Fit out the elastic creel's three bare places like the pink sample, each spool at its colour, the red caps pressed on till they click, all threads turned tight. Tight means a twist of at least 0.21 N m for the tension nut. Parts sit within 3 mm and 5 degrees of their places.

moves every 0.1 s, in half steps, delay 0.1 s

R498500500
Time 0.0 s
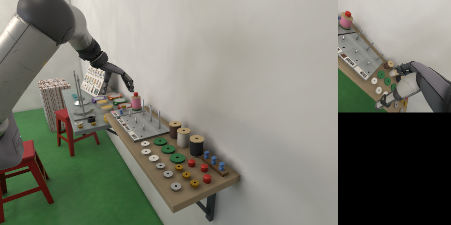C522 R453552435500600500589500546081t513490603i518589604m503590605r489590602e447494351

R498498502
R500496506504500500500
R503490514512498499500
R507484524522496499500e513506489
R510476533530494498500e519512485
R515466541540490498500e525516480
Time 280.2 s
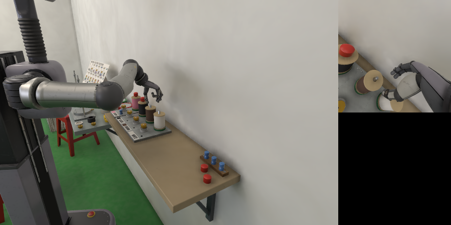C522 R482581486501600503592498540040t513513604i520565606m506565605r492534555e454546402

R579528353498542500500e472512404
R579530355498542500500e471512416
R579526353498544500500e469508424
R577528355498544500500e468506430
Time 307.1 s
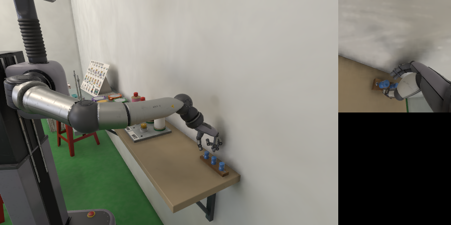C522 R536600412500600500600500499033t512517605i520561605m505562606r492534555e446553377

R496526504i500495500m500494500
R498518502t500505500i500494500m500494500
Rt500504500i500495500m500494500
Rt500504500i500494500m500494500
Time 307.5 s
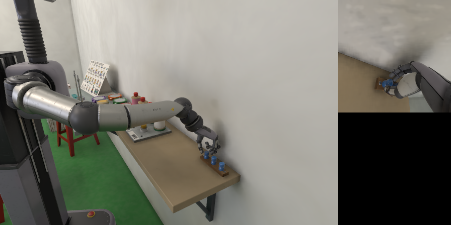C522 R536604412500600500600500499020t513523605i520555606m505555606r492534555e446554377

Rt500505500i500494500m500494500
Rt500500499i500494500m500499499
Rt500502500i500497500m500498499
Rt500507498i499497499m500496498
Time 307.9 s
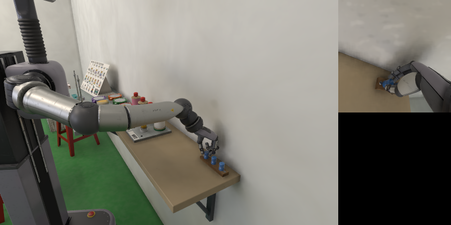C522 R536604412500600500600500499013t513524605i520549606m505551606r492534555e446554377

R498492502t501514497i499496498m500494498r500500498
R498482502t501513496
R498466502i499495498m500494498r500500497
R498456502e498492496
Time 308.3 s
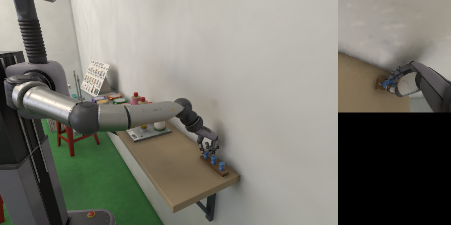C522 R536603412500600500600500499011t513526605i520549606m505550606r492534554e446554377

R496464500t501511497i499494498m500493497r500500498e500492496
R498476500r500500498
hold
Rr500500498
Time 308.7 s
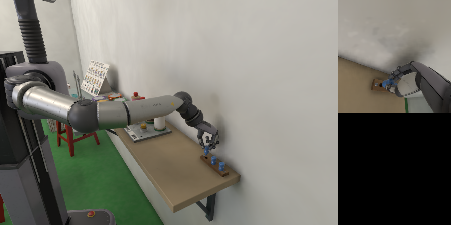C522 R536598412500600500600500499011t513526604i520549606m505550606r492534551e446552377

R498498502
Rr500500498
R492484506500498500500
R483460517
R460444539500494500500r500501499
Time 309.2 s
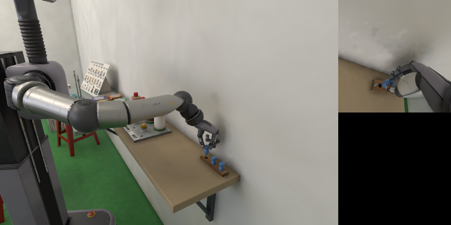C522 R536597413500600500600500500011t513526605i520549606m505550606r492534549e446551376

R428442569500490500500e486484475
R402454596500486500500
R385466611500484500500
R379474618500484500500t501513496i498494498r499501499
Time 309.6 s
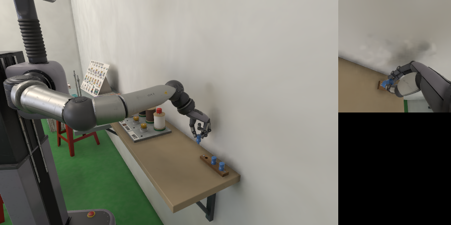C522 R525589423500600500600500505011t513526605i520549606m505550606r492535548e443549372

R375478620500482500500t502514496i498493498m499492497e500494500
R375478620500480500500t502516495i498492497e507496510
R375480622500478502500e513496519
R375480620500478502500e520490531
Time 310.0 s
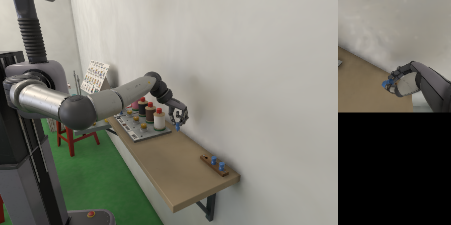C522 R507585440501600500599499514011t513526605i520549606m505550606r491536547e443548372

R377480620500476502500t501515495e527488546
R375480620500476500500e532488556
R377480620500476500500e534490570
R375480620500478500500e535490582
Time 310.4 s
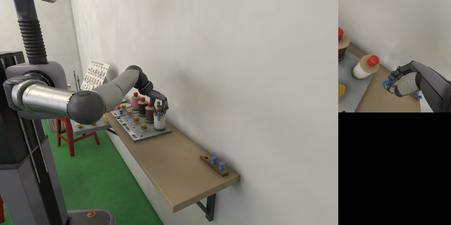C522 R488582458500600500596500526010t513526605i520549606m504549606r491536547e447546378

R377482620500478502500e534490594
R377490620500480502500e531486608
R377502620500480500500e526494621
R383526613500482500500e520506621
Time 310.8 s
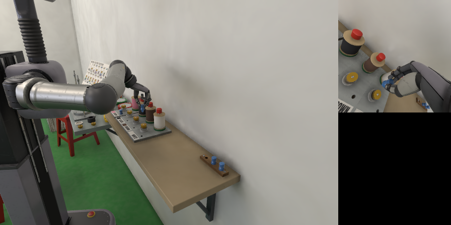C522 R465580480500600500592500539010t513526604i520549606m504549606r491536547e453544398

R392558605500482500500
R413584582500486500500
R441598554500488500500e498546560
R468586528e496546532
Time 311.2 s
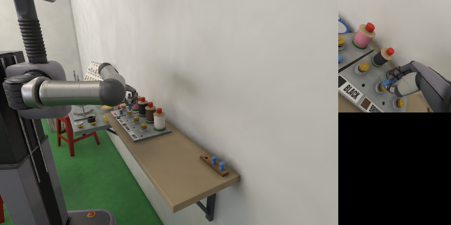C522 R448589496500600499588500547010t513526604i520549606m504549606r491536547e454548414

R487562513t500511497i499494498m501494497
R494536504
R498518502t499511497
R498508500
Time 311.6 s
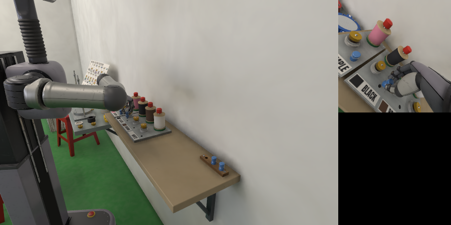C522 R446599498500600500587500549011t513526605i520549606m506550606r491536547e454553416

hold
hold
hold
hold
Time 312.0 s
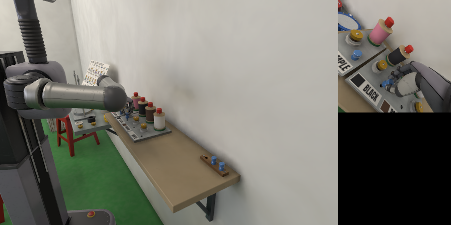C522 R446600498500600500587500549011t512526605i520549606m506550606r491536547e454553416

Rt501512496
R500500500t501513496
Rm499493497
Rt502513496
R500500500
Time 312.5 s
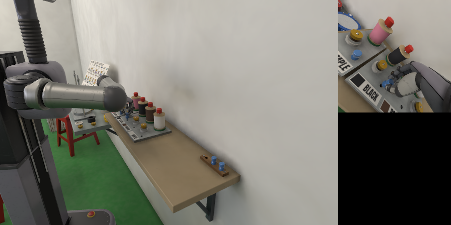C522 R446600498500600500587500549011t512526605i520549606m506550606r491536547e454553415

hold
hold
R498500500498500498500t501511497i499495498m500494498
R496502502498500496500
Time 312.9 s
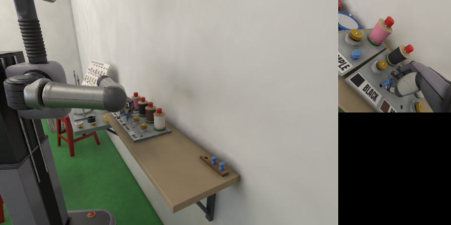C522 R446600498500600500587500549011t513526605i520549606m505550606r491536547e454553415

R496506502
R496512502498500498500
R498516502
R498518500
